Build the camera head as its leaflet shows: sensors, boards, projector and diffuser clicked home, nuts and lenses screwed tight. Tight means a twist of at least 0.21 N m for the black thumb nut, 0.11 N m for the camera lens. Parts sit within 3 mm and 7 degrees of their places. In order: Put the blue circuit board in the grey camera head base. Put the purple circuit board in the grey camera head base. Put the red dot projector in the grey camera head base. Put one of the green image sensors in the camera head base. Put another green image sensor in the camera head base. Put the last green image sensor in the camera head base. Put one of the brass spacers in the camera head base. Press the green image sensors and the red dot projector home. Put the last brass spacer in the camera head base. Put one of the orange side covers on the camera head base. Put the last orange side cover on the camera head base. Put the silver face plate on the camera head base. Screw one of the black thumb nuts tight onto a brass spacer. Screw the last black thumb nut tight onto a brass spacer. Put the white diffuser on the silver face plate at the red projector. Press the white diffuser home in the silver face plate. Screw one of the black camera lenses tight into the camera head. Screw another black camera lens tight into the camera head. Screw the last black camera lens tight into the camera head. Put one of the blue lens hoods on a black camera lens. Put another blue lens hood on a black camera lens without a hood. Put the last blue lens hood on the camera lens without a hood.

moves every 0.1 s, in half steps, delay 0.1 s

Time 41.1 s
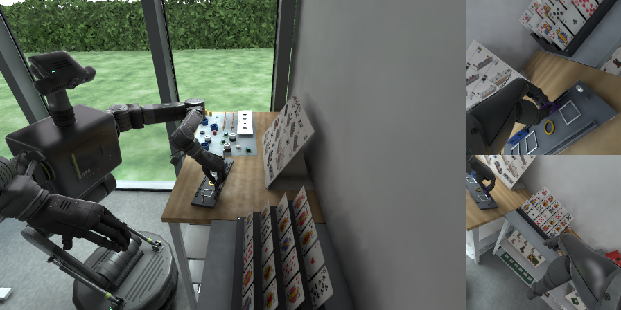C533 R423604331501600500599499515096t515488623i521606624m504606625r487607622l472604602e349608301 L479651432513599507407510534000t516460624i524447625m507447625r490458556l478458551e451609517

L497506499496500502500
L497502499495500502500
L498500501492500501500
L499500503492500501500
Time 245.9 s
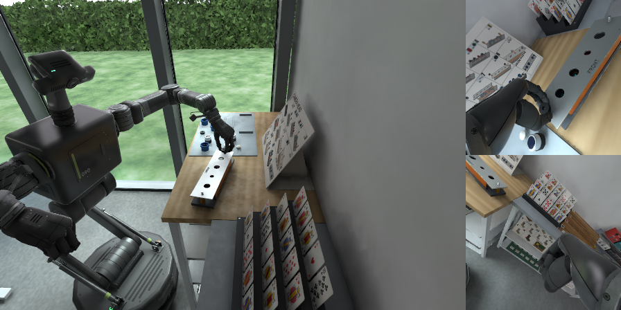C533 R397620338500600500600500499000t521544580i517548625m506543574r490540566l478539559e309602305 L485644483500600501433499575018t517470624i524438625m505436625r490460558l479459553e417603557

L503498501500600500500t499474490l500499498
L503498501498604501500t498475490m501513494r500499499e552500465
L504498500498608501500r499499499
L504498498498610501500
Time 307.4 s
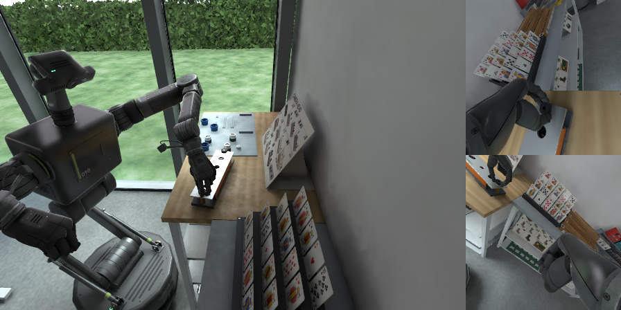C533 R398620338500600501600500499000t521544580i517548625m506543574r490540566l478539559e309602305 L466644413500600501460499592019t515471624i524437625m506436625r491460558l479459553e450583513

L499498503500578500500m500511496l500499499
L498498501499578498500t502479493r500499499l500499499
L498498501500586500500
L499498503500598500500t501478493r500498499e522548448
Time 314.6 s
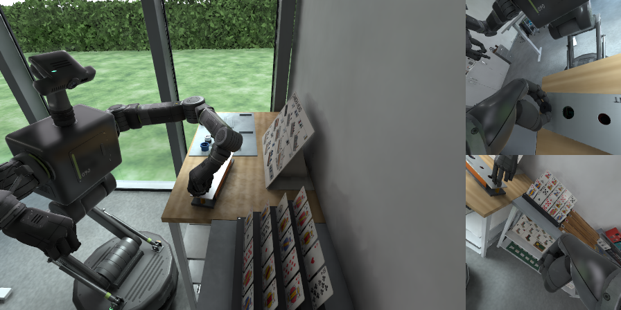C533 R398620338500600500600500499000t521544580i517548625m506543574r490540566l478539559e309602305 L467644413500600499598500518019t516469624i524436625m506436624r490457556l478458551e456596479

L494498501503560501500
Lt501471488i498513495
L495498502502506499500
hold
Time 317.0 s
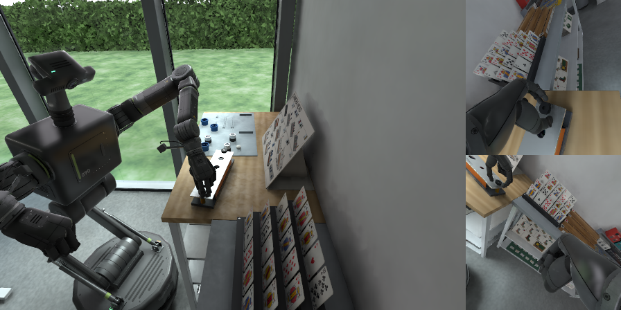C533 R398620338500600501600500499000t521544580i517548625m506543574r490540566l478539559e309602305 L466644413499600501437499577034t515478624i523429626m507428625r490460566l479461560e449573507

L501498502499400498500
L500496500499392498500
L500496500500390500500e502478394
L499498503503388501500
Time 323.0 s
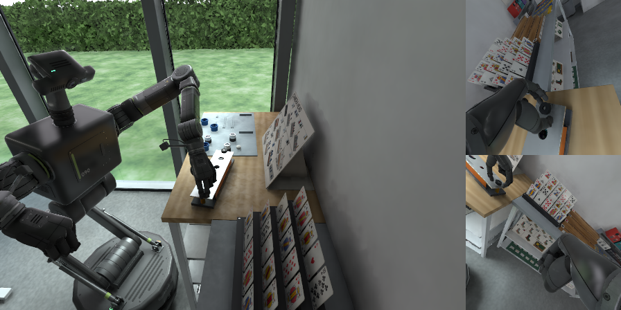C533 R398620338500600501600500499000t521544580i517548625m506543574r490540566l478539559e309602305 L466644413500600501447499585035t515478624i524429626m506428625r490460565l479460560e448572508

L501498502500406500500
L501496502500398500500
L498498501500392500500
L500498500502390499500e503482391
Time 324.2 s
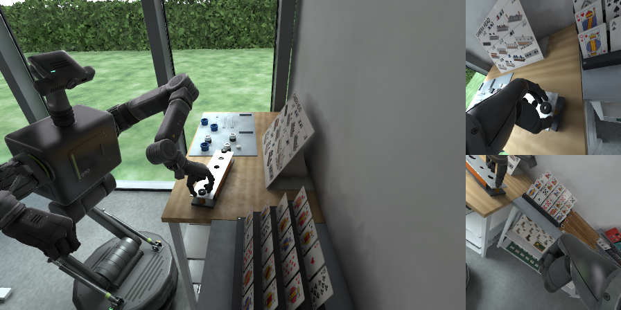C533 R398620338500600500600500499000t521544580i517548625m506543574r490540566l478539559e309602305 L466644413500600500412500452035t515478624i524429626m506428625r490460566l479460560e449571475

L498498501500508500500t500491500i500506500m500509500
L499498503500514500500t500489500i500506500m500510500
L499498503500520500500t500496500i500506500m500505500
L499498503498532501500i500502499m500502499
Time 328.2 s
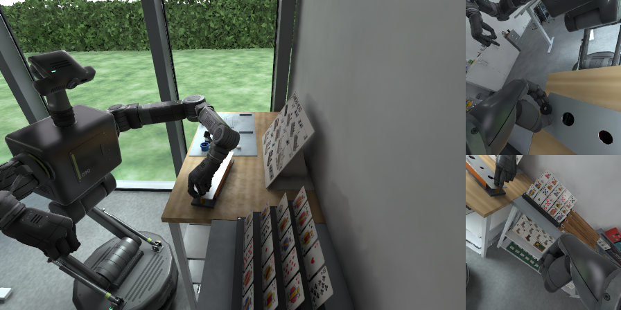C533 R398620338500600501600500499000t521544580i517548625m506543574r490540566l478539559e309602305 L466644412500600501571500570030t516476624i524432625m506432625r490457556l478458551e456594500

L500498504499392498500r500501506l500501503
L499496503499402498500m501499500l501502503e474438554
L499498503497412499500r500500504l501501503
L499498503497420499500r500500502e474422514
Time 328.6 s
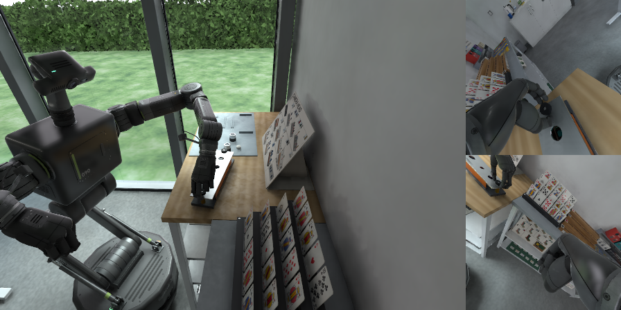C533 R398620338500600501600500499000t521544580i517548625m506543574r490540566l478539559e309602305 L466644412500600501508499600034t516478625i524429625m506429625r490459563l479461557e451584511

L497498503499426498500r500500502l500500502
L496496502500430500500
L496498502500428500500t499500500r500501501l500500501e494472483
L499498503500420500500r500501501e511516486
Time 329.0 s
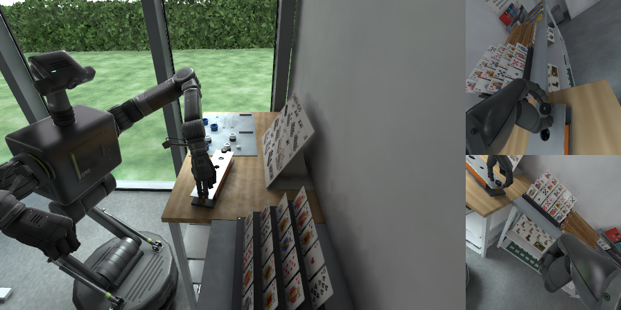C533 R398620338500600501600500499000t521544580i517548625m506543574r490540566l478539559e309602305 L466644413500600500459499591034t516478625i524429625m507429625r490459565l479461559e447571509

L501498502500412500500i500499500e522536477
L503498501500402500500
L500498500499396498500
L500496500499392498500
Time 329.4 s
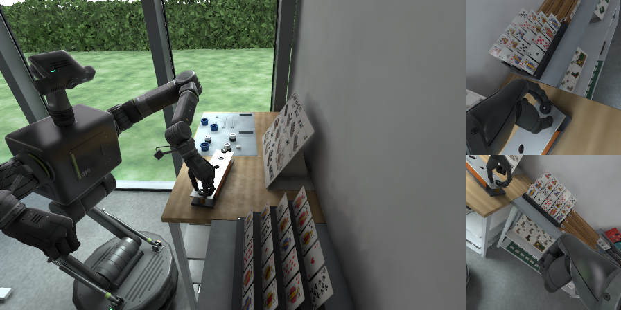C533 R398620338500600500600500499000t521544580i517548625m506543574r490540566l478539559e309602305 L466644413499600500413499550035t515478625i524429625m507429625r490460566l479461559e451575500

L498496501502390499500e504482397
L499498503503390501500e495480388
L499498503503390501500e489482395
L499498503502420499500
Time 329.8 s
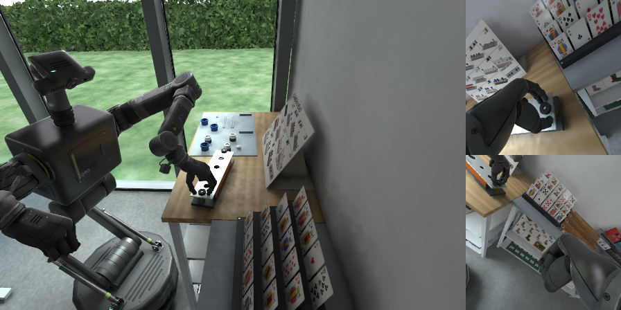C533 R398620338500600500600500499000t521544580i517548625m506543574r490540566l478539559e309602305 L466644412500600500403500477035t515478625i524428625m507429625r490460566l479461559e450571480

L497498503502460499500
hold
hold
hold
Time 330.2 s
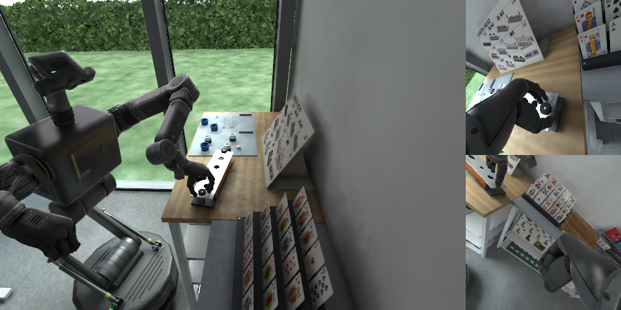C533 R398620338500600500600500499000t521544580i517548625m506543574r490540566l478539559e309602305 L466644413500600500412500452035t515478625i524428625m507429625r490460566l479461559e450571475

L498500501501504502500t500495500i500503500m500504500
L498500501500508500500t500490500i500509500m500509500
L499498503500514500500t500496499i500502500m500501500
L499498503500520500500t501486496i499506499m499506498r500500498l500500499
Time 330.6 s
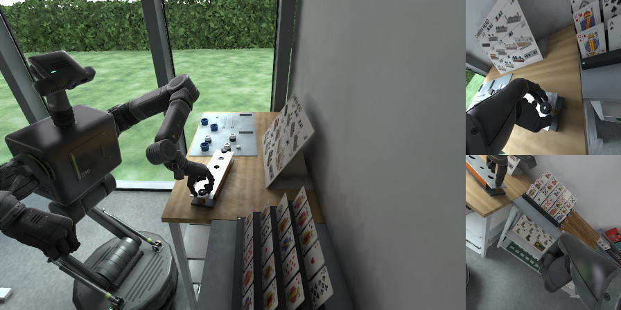C533 R398620338500600501600500499000t521544580i517548625m506543574r490540566l478539559e309602305 L466644413500600500411500455024t515472625i524434625m507433625r490460566l479461559e450571476

L499498503498532501500t502476491i498510497m499511495r500500497l501500497
L499498503498546501500t502480493i499509497m499509496r500500497e500492539
L500496504498574501500t502480493i499509497m500509496r500500497l501499497
L501496502500598500500t502477492i499510497m500510496r500500497
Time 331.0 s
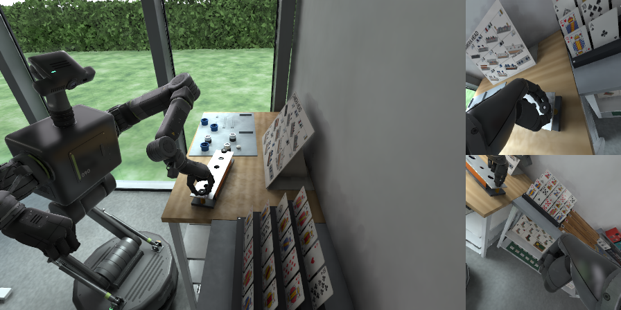C533 R398620338500600501600500499000t521544580i517548625m506543574r490540566l478539559e309602305 L466644413499600500402500480020t516469623i523435625m506435624r490460563l479461557e450571485

L501496502500610500500t502474489i498512496m500512495r500500497l500500498e500516601
L501496502497612499500t502470488i498514496m500513495r500500497l500500498
L501496502497604499500t503469486i498514495m500514494l500500498e492524589
L501496502497598499500r500499497l500499498e488512569
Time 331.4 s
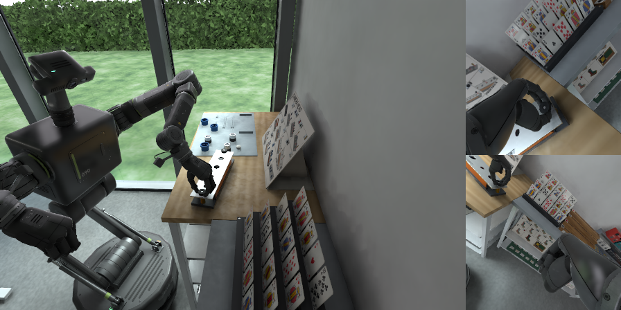C533 R398620338500600501600500499000t521544580i517548625m506543574r490540566l478539559e309602305 L466644413500600501414499552019t515469623i523435625m506435624r490460559l479460554e450575504

L500496500498588501500l500499498
L500496500498580501500
L500496500498574501500r499499499l500499499e502530523
L499498498498574501500e508534512
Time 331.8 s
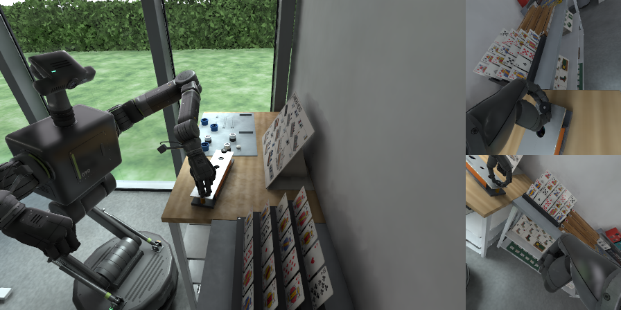C533 R398620338500600501600500499000t521544580i517548625m506543574r490540566l478539559e309602305 L466645413500600501458499591019t516469623i523435624m506435624r490459557l478459552e449579512

L499498498498576501500
L497496499498578501500t502469486r500498499
L497498499500586500500e521556473
L497498499500596500500
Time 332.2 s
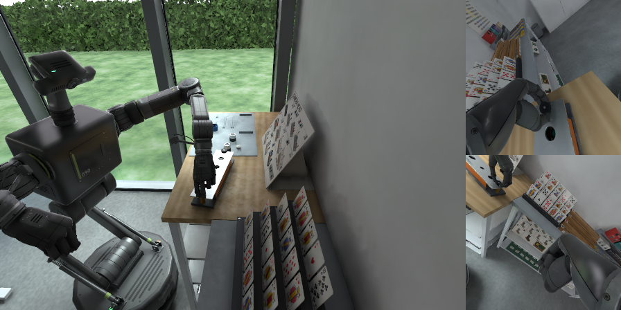C533 R398620338500600500600500499000t521544580i517548625m506543574r490540566l478539559e309602305 L466644413500600500510500600019t515469623i523435624m506435624r490458556l478459551e452589510

L497498499500608500500e524542427
L497498499499612503500
L495498498501616502500
L495498498501616502500e512516382
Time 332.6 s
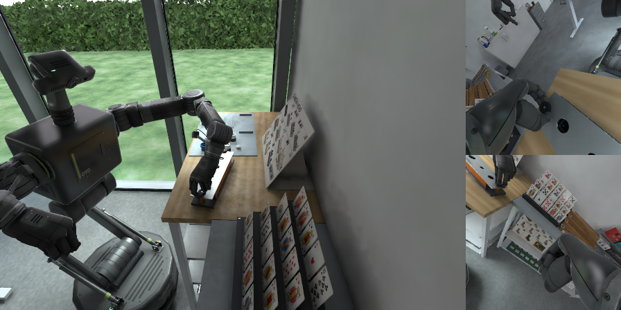C533 R398620338500600500600500499000t521544580i517548625m506543574r490540566l478539559e309602305 L467645413501600500573500568019t515469623i523435624m506435624r490457556l478459551e456596495

L495498498503616501500
L494498501503614501500e493496384
L494496501503596501500
L494496501503556501500
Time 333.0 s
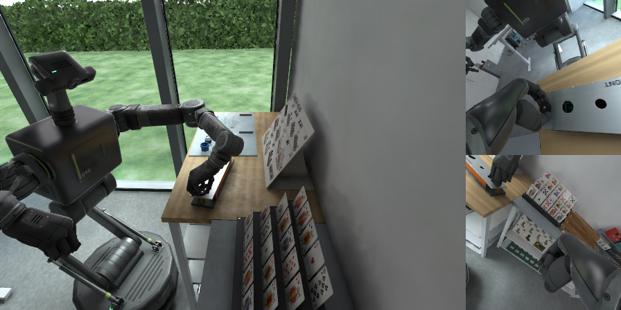C533 R398620338500600500600500499000t521544580i517548625m506543574r490540566l478539559e309602305 L467645413500600499600500497019t515469623i523435624m506435624r490457556l478459551e456596474

hold
hold
hold
L493496503502496499500t501475490i499511496m500510496
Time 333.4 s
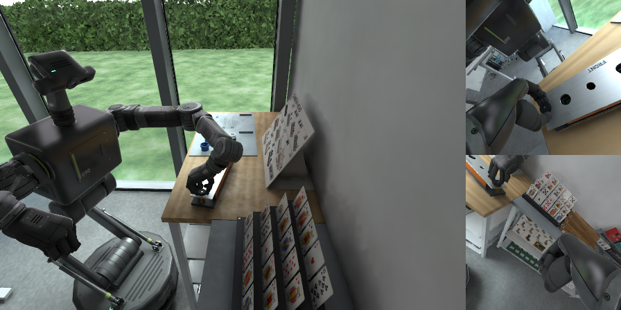C533 R398620338500600500600500499000t521544580i517548625m506543574r490540566l478539559e309602305 L467645413500600500598500482019t515469623i523435624m506435624r490457556l478459551e455596471

L493498503502486499500t500490497i499504499m500504499
L495498502500454500500t500501500i500499500m500499500
L495498502500418500500i500498500e509500573
L496498502501396502500t501500500i500497500m500498500
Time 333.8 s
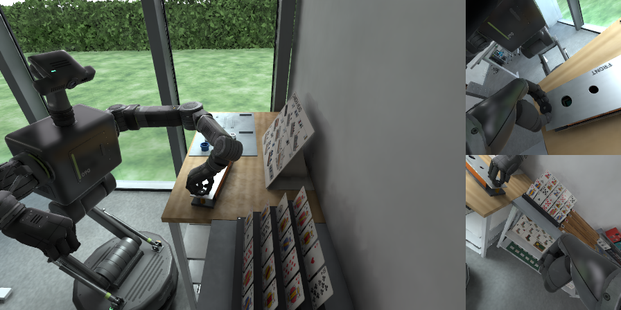C533 R398620338500600501600500499000t521544580i517548625m506543574r490540566l478539559e309602305 L466644412500600499600500503023t515472624i524434624m506435624r490457556l478459551e456597479

L497498503501390502500t501500499i500497500m500497500e500492606
L497498503501388502500t502502499i500496500m500496500
L495496504500390500500i500499500m500498500
L497496503500390500500i500501500e479470593
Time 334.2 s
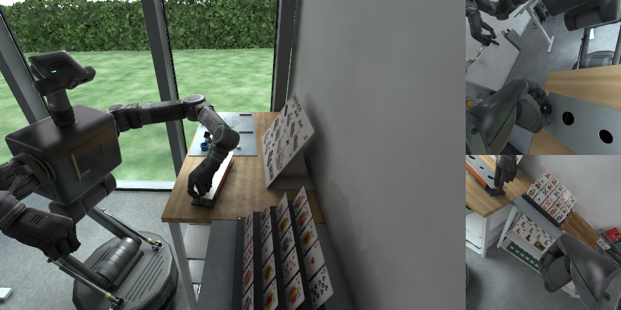C533 R398620338500600501600500499000t521544580i517548625m506543574r490540566l478539559e309602305 L466645412500600501571499570029t515475623i524430624m506431624r490457556l478459551e456595500

L497496503498392501500
L496498502498400501500t500502501i500500501m500499501r500501502l500501503e474436554
L496500502498412501500i500498501m500498501r500502506
L499498503499420498500t499502501r500501504l501503504e476422509
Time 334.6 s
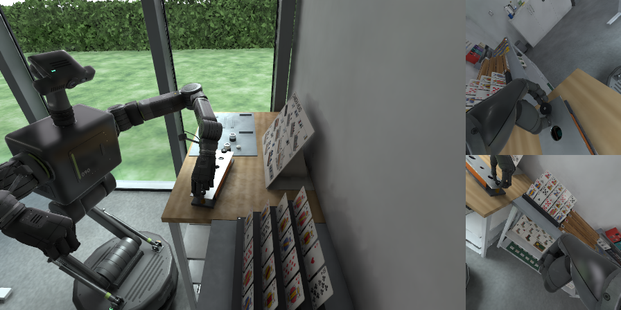C533 R398620338500600501600500499000t521544580i517548625m506543574r490540566l478539559e309602305 L466645413500600501508499600031t516476623i524431625m506430625r490458557l478459553e451584511

L499498503499426498500i500498500l501501504
L498496501500428500500r500502504l501501504
L496498502498428501500l500499503e493468484
L498498501500422500500l500500502e510510482
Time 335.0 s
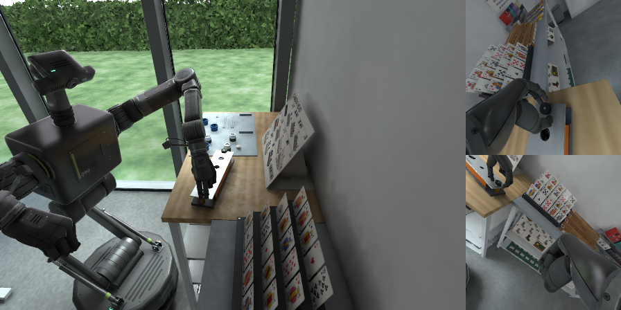C533 R398620338500600501600500499000t521544580i517548625m506543574r490540566l478539559e309602305 L466644413500600501458499591034t515478624i524429625m506429625r490460563l479461558e448572509

L501498502500412500500r500500502
L501496502500404500500
L500496500499396498500r500499501
L500498500501392497500r500499501e505476399
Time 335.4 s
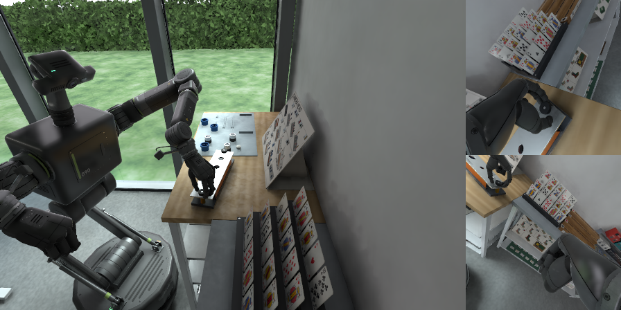C533 R398620338500600500600500499000t521544580i517548625m506543574r490540566l478539559e309602305 L466645413499600500414499551034t515478624i524429625m506429625r490461565l478461559e450572500

L500498500502388499500
L499498503502390499500e497488392
L497498503500390500500
L497498503500418500500
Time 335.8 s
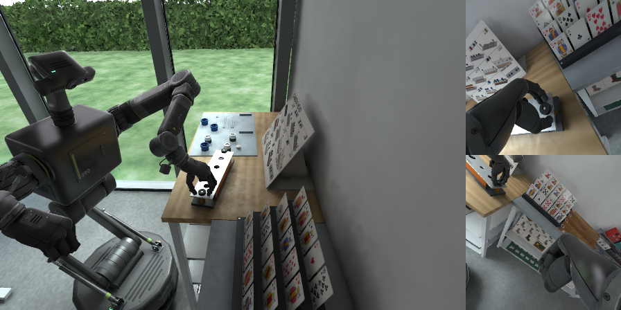C533 R398620338500600500600500499000t521544580i517548625m506543574r490540566l478539559e309602305 L466644413500600500403500478034t515478624i524429625m506429625r490460566l479461559e450570480

L496498502501460502500
hold
hold
hold
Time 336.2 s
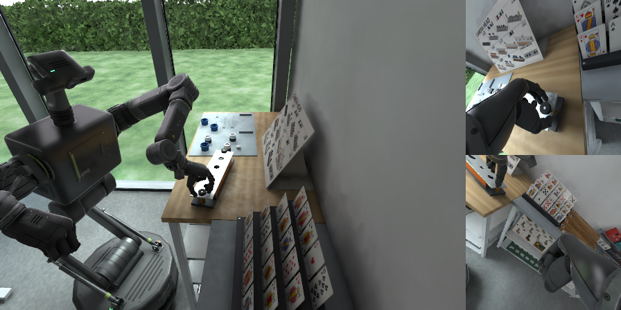C533 R398620338500600500600500499000t521544580i517548625m506543574r490540566l478539559e309602305 L466644413500600500412500452034t515478624i524429625m506429625r490460566l479461559e449571475

L499500503500504500500t500497500i500503500m500503500
L499500503500508500500t500491500i500509500m500509500
L499498503500514500500t500497500i500501500m500501500
L499498503500520500500t501486497i499506499m500506498r500500498l500500499e499494512
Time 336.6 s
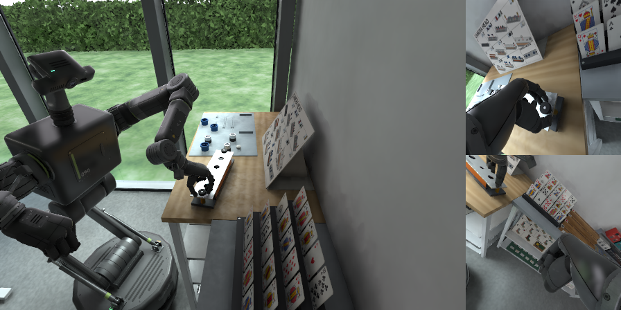C533 R398620338500600501600500499000t521544580i517548625m506543574r490540566l478539559e309602305 L466645413500600500410500456024t515473624i524434625m506434625r490460566l479461559e450571476

L499498503500532500500t503475491i498511496m499511495r500500497l501500497
L499498503500546500500t504467486i498516495m499516493r500500497
L501496502500572500500t503469487r500500497l501499497e502498563
L501496502500596500500t502471488m500514494r500500497
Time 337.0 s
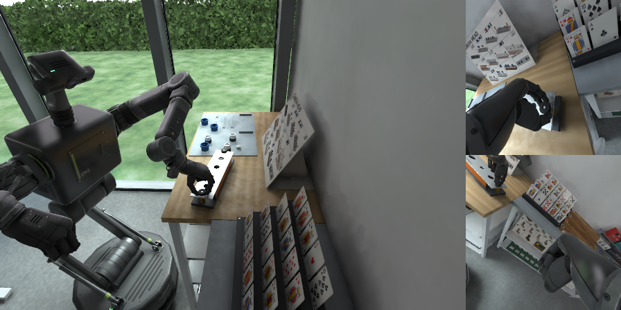C533 R398620338500600501600500499000t521544580i517548625m506543574r490540566l478539559e309602305 L466645413500600500402500480019t516469623i524435625m505435624r490460563l479461556e450570484

L501496502498610501500t502475490i498513496m500512495r500500497l500500498e500514606
L499496503498614501500t502471488i498514496m500514495r500500497l500500498
L499496503497604499500t503468486i498516495m500515494l500500498e493526591
L500498500497598499500r500499497l500499498e489514569
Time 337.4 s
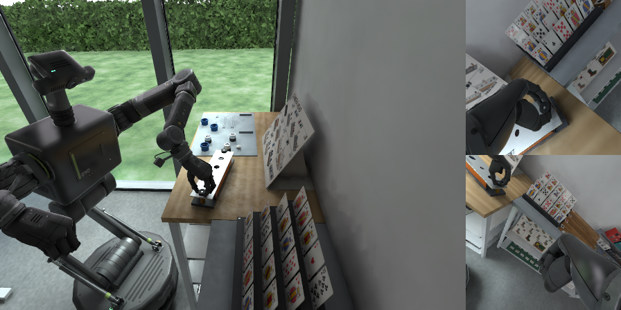C533 R398620338500600500600500499000t521544580i517548625m506543574r490540566l478539559e309602305 L466645413499600501414499552019t515469624i524435625m505435625r490460559l479460554e450574504

L500498500498588501500t503469486
L500496500498578501500t504470487i497514495l500499499
L500498500498572501500t504471488i497513495m500514494r499499499l500499499e502526523
L498498501497574499500t503477492i498510497m500511496l500499499
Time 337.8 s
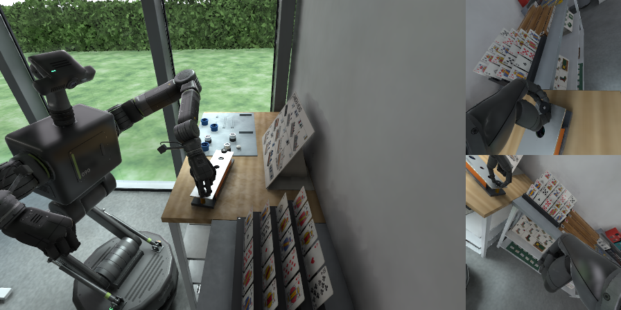C533 R398620338500600501600500499000t521544580i517548625m506543574r490540566l478539559e309602305 L466645413499600501457499590019t515470624i524436625m506436625r490459557l478459552e449577511

L498498501499576498500t502478492i498509497m500510496r500499499e512544503
L498498501500576500500t502476491i498511497m500511496r500499499
L497498499500582500500t502473489i498512496m500512495r500498499
L497498499500594500500
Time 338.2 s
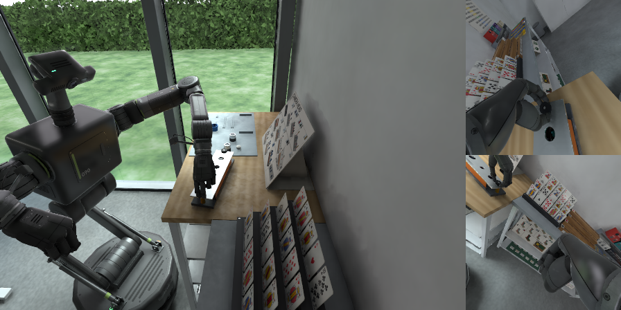C533 R398620338500600500600500499000t521544580i517548625m506543574r490540566l478539559e309602305 L466645413500600500507500600019t515470624i523435625m506436625r490458556l478458551e452588511

L497498499500604500500i498513496e525546434
L497498499501612502500
L497498499501614502500e519526397
L496498500500616500500
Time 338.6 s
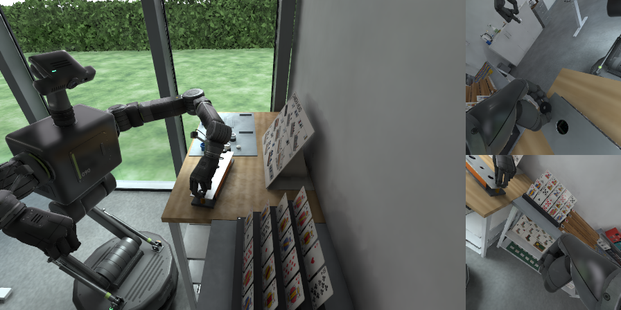C533 R398620338500600500600500499000t521544580i517548625m506543574r490540566l478539559e309602305 L467645413500600500570500571019t515470624i523435625m506436625r490457556l478458551e456596495

L496498500502616499500e503504382
L494498501502616499500
L494498501503604501500
L494498501503564501500
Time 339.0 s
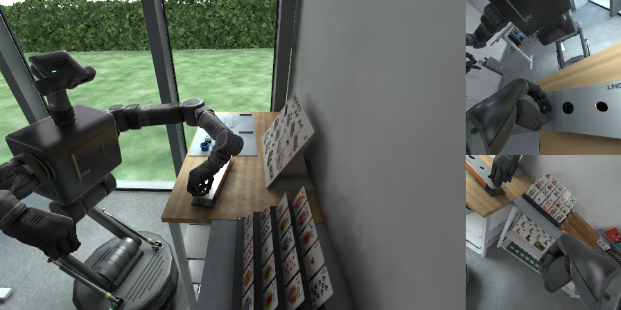C533 R398620338500600500600500499000t521544580i517548625m506543574r490540566l478539559e309602305 L467645413500600499600500501019t516470624i523436625m506436625r490457556l478458551e456597475

Le495496474
hold
hold
L495498502502498499500t499475491i499511496m500509496
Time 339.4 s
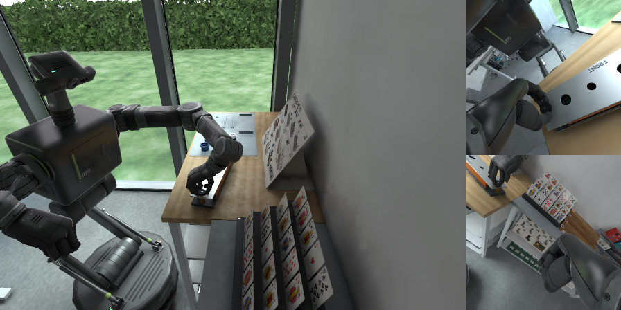C533 R398620338500600500600500499000t521544580i517548625m506543574r490540566l478539559e309602305 L467645413499600499598500483019t516470624i523436625m506437624r490457556l478458551e455596472

L495498502502488499500t499488497i500505499m500504499
L495498502502458499500t500501500i500499500m500499500
L495498502502426499500e509500562
L497500503503408501500t501501500i499498500m500498500
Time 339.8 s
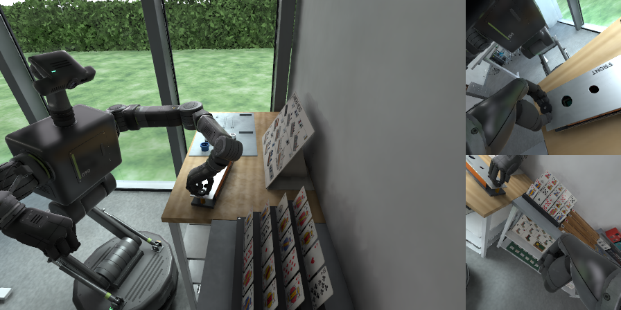C533 R398620338500600501600500499000t521544580i517548625m506543574r490540566l478539559e309602305 L466645412500600499600500501022t516473624i524435625m506436625r490457556l478458551e456597479

L498498505501404502500t501500500i499498500m500497500e502494591
L498500505501402502500t502502499i500496500m500496500
L498498505500404500500t501504499i500496500m500495500r500502504l500502504
L498498505500402500500t500504500i501497500r500501503l500501503e485480588
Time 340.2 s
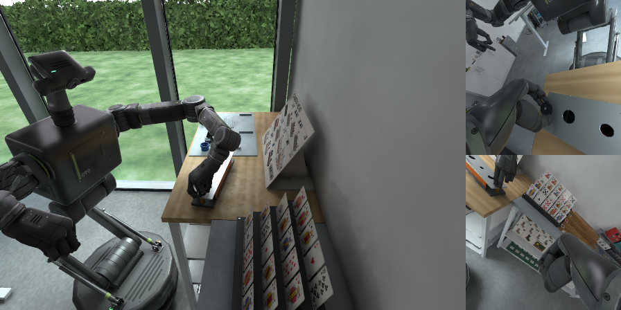C533 R398620338500600501600500499000t521544580i517548625m506543574r490540566l478539559e309602305 L466645412500600500578500562028t516475624i523432625m506432625r490457556l478458551e456596497

L497498503500402500500i501498500r500502506l501502505
L497498503500402500500t499500500r500501504l501500503e477452565
L497498503500410500500t499499500r500500504l500500503
L497496503497442499500r500500502l500500502
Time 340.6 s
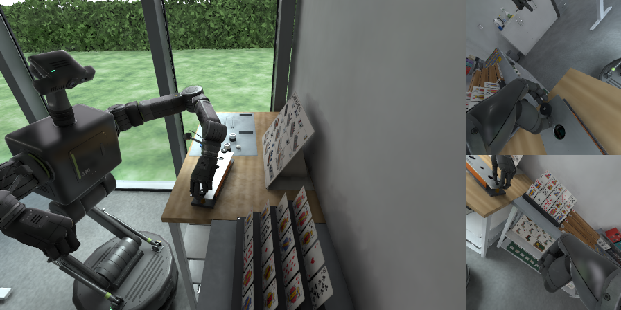C533 R398620338500600501600500499000t521544580i517548625m506543574r490540566l478539559e309602305 L466645413500600501516499599034t515478624i524429625m506429625r490459563l478460557e452587510

L496498502497476499500r500500502
L499500503r500500502l500500501
Lr500500502l500500501
L499498503500500500500r500501501
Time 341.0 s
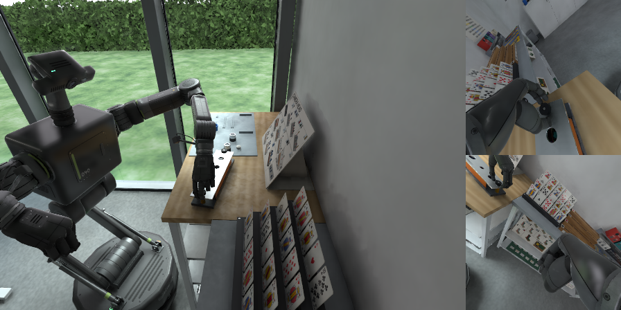C533 R398620338500600501600500499000t521544580i517548625m506543574r490540566l478539559e309602305 L466645413500600500505500600034t515478624i524429625m506429625r490459565l478460558e451585511

Lr500501501
Ll501501501
L499498503500502500500t500495500i500505500m501504500
L499498503500506500500t500490500i500510500m501510500
L499498503500510500500t500496500i499502500m500501500
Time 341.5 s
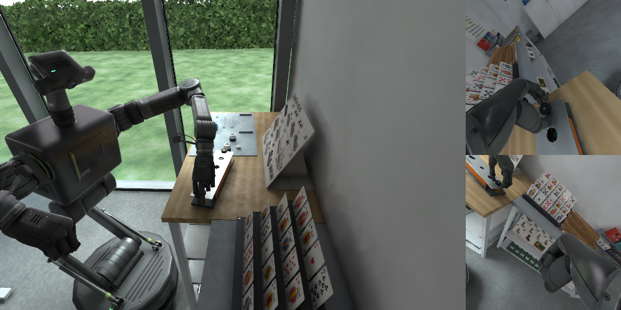C533 R398620338500600501600500499000t521544580i517548625m506543574r490540566l478539559e309602305 L466645413500600500506500600025t515473624i524434625m507434625r490460566l479461560e451586511

L498498501500516500500t501485496i499506498m499506498r500500498l500499498
L498498501500526500500t503473490i498511496m499511495r500500497l501500497
L500498500500538500500t504467485i498515494m500516493r500500497l501500497
L500498500500558500500t503468486i498514495r500500497l501500497
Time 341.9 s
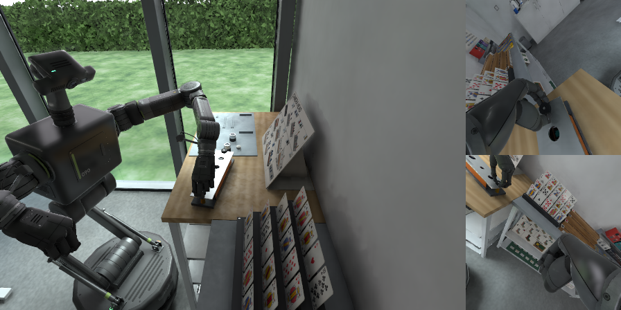C533 R398620338500600500600500499000t521544580i517548625m506543574r490540566l478539559e309602305 L466645413500600500523500597019t517470624i523436624m506435624r490460564l479461557e453589510

L500498500500586500500t501468486i498516495m500516493r500500497e519532441
L498498501500606500500r500500497l500500498
L497496499500614500500r500500497l500500498
L497498499500604500500t499468486l500500498e513516398
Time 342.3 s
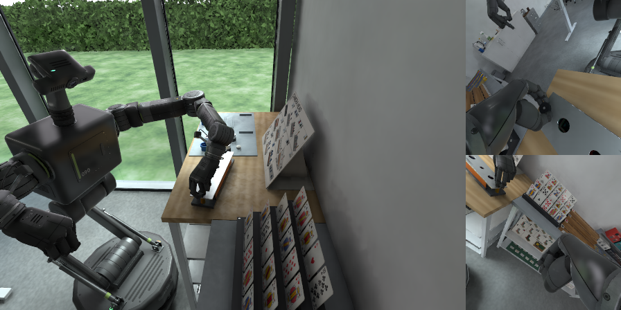C533 R398620338500600500600500499000t521544580i517548625m506543574r490540566l478539559e309602305 L466645413500600500578500563018t519470624i524437625m507436624r490460560l479461554e456596495

L497498499500584500500t498469487i497514495m499514494r500499497l500499498
L496496502500570500500t496470487m499513495
L496496502500566500500t494471487i498513495m499512495l500499499e496496434
L496498502500566500500t493471488r499499499l500499499
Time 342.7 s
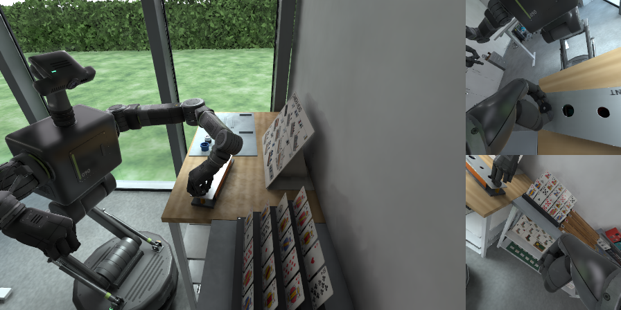C533 R398620338500600500600500499000t521544580i517548625m506543574r490540566l478539559e309602305 L466645413500600500599500516018t521470624i523437625m506437624r491459557l479460552e457597481

L498498501500564500500t492472488m500511495
L496496500500552500500r500499499l500499499
Lt490472489i499512496r500498499
L496496502500510500500
